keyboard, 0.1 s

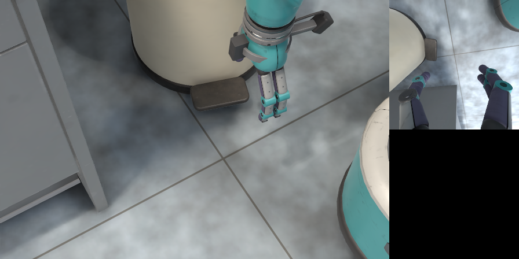R 64 732 494, -6 100 4, 39 6 -92, 85, tips 0 -50 123, 10 49 124, -10 49 124. Camera 948, -2 87 50, 100 2 0

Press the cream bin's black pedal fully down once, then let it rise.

> a2 f6 w2 e3 j2 x15 thumb 0 1 1 index 0 -3 1 middle 0 -3 1
